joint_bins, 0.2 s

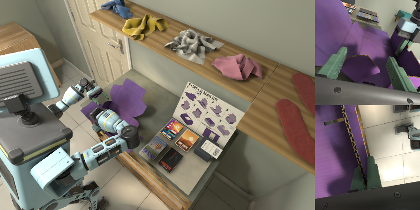R joints 109 20 -104 115 80 -78 6, 372 -39 865, 1 0 -100, -100 0 -1, 3. L joints 50 17 -6 84 97 -91 113, 520 129 938, -2 -98 -20, -100 1 5, 72. Torso joints 439. Base. Camera 103 -748 2015, 47 40 -79, 65 -76 1

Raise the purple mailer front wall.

128 128 128 128 128 128 128 0 126 119 121 132 119 139 128 167 128 128 128 128
